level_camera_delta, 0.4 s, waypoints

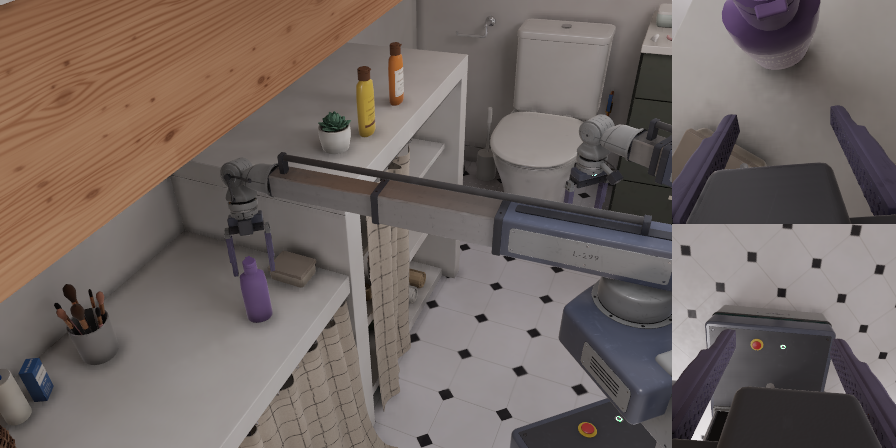R 553 952 1307, 0 100 0, 96 0 29, 80. L -277 942 1160, 4 95 -30, -99 0 -13, 77. Camera 1733, -5 58 81, 100 8 0

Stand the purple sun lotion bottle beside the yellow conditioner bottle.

R500500500500500500500 L511501423500501500503
